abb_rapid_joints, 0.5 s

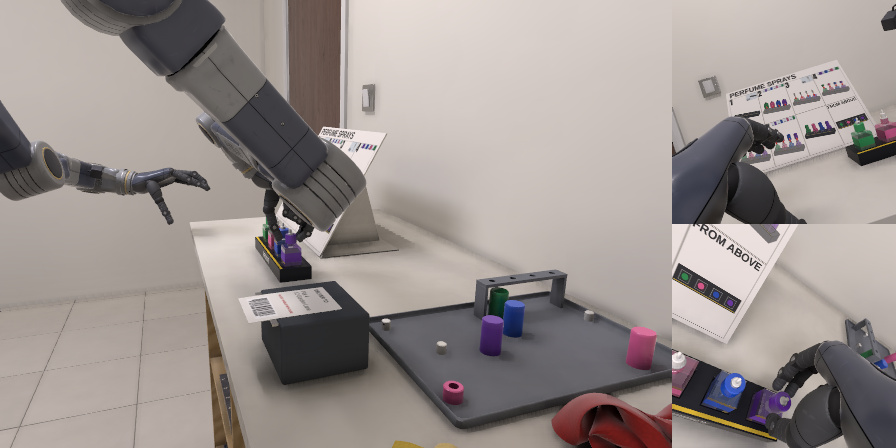R joints 30 45 -81 96 9 -113 103, 475 -162 922, 0 0 -100, 56 -83 0, 24, tips 15 27 124, 24 66 125, 6 67 125, -10 43 56, -22 42 51. L joints 16 43 25 35 65 -91 -84, 604 199 929, 16 -73 -66, -57 48 -66, 96, tips 15 12 123, 21 -106 124, 4 -106 125, -13 -107 122, -28 -104 102. Torso joints 654. Base. Camera -263 -584 1149, 89 39 -24, 41 -91 1
T_ROB_R: MoveAbsJ [30.1,45.1,-80.9,96.3,8.7,-112.5,103.0], vmax, fine, tool0;
T_ROB_R: g_MoveTo 24.3;
T_ROB_R: Set_thumb [15.3,27.3,124.0];
T_ROB_R: Set_index [24.1,66.5,125.2];
T_ROB_R: Set_middle [5.8,66.7,124.7];
T_ROB_R: Set_ring [-10.0,43.4,55.9];
T_ROB_R: Set_little [-21.8,41.6,51.0];
T_ROB_L: MoveAbsJ [16.2,42.8,25.2,35.2,64.8,-90.7,-84.2], vmax, fine, tool0;
T_ROB_L: g_MoveTo 96.0;
T_ROB_L: Set_thumb [15.1,12.0,123.1];
T_ROB_L: Set_index [21.1,-105.7,124.2];
T_ROB_L: Set_middle [4.0,-106.2,125.3];
T_ROB_L: Set_ring [-12.5,-106.9,121.6];
T_ROB_L: Set_little [-28.1,-104.4,102.2];
Set_torso [654.2];
Set_base [0.0,0.0,0.0];

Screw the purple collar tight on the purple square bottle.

T_ROB_R: MoveAbsJ [39.6,46.6,-89.1,102.7,9.9,-101.7,90.5], vmax, fine, tool0;
T_ROB_R: g_MoveTo 28.1;
T_ROB_R: Set_thumb [15.2,25.0,123.9];
T_ROB_R: Set_index [24.1,68.5,125.2];
T_ROB_R: Set_middle [5.8,67.9,124.7];
T_ROB_R: Set_ring [-9.9,40.7,64.7];
T_ROB_R: Set_little [-20.8,38.1,56.9];
T_ROB_L: MoveAbsJ [16.2,42.8,25.2,35.2,64.8,-90.6,-84.3], vmax, fine, tool0;
Set_torso [655.0];
Set_base [0.0,0.1,0.0];
